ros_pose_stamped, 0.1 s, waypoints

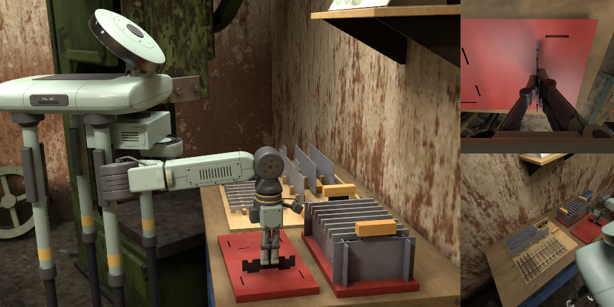R 606 -291 59, 0 0 -100, 36 -93 0, 2. Base. Camera 775 -1408 630, -22 94 -26, 98 22 -3
pose: {position: {x: 0.6064, y: -0.2911, z: 0.0586}, orientation: {x: 0.983, y: 0.185, z: -0.001, w: 0.001}}
gripper: {position: 0.0024}
base: {forward: 0.0000, left: 0.0000, turn_left: 0.000}

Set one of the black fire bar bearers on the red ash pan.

pose: {position: {x: 0.6059, y: -0.2911, z: 0.0520}, orientation: {x: 0.982, y: 0.188, z: -0.002, w: 0.002}}
gripper: {position: 0.0000}
base: {forward: -0.0002, left: -0.0002, turn_left: 0.000}
